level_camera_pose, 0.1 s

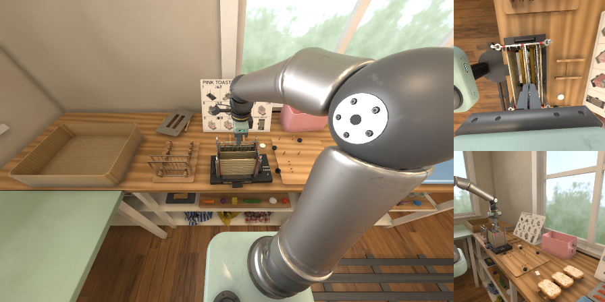R 47 450 429, 0 100 -1, -4 0 100, 2. Base. Camera 1481, 0 77 64, 100 0 0
R512613357500600499496500600002 B500500500

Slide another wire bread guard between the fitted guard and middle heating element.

R511620357500600500496500600000
